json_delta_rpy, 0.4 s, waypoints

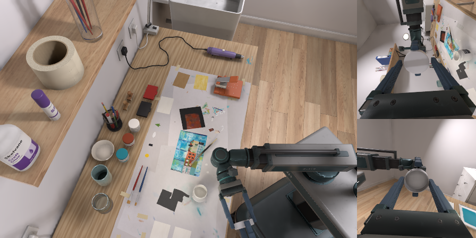R 483 -154 301, 26 97 0, 97 -26 -1, 67. L 487 -140 301, -26 -97 0, 0 0 -100, 80. Camera 741 -158 1252, -25 -41 -88, -87 50 1

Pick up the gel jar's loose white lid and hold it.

{"right": {"position": {"x": 0.1, "y": 0.0, "z": -0.7}, "rotation": {"roll": -0.1, "pitch": -0.2, "yaw": 0.0}, "grip": 0.71}, "left": {"position": {"x": 0.0, "y": -0.2, "z": 0.8}, "rotation": {"roll": -0.1, "pitch": 0.0, "yaw": 0.0}, "grip": 0.69}}
